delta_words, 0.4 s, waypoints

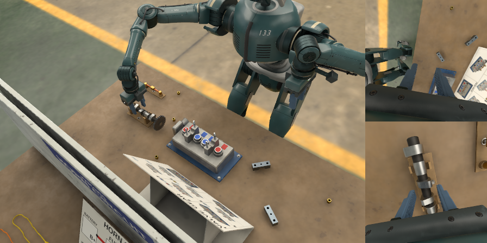R -354 1079 1021, 0 100 -1, 67 0 74, 47. L 258 826 746, -2 100 0, -67 -1 -74, 40. Base. Camera 1141, -11 76 64, 99 14 0

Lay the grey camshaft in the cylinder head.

R down 18 tipaway 0 L right 0 B500500500
